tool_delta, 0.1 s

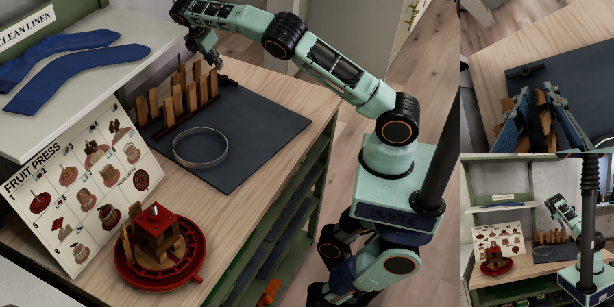R -55 939 1456, 28 87 39, 76 5 -65, 27. Base. Camera 1108, 0 68 73, 100 0 0

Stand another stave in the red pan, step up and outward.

R495501509500500500500 B500500500
